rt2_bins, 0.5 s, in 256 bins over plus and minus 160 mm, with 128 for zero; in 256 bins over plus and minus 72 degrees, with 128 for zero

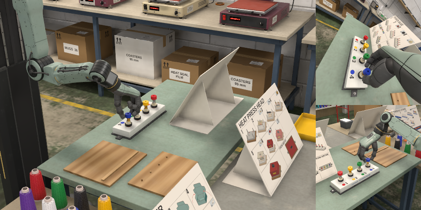R 465 126 96, 1 0 -100, 34 94 0, 30, tips 19 32 148, 31 81 150, 8 81 150, -14 49 77. Base. Camera 1587 -1248 988, -52 74 -43, 82 57 -2

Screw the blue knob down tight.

0 129 128 128 128 129 189 188 128 128 128 128 128 128 128 128 128 128 127 129 128 128 128
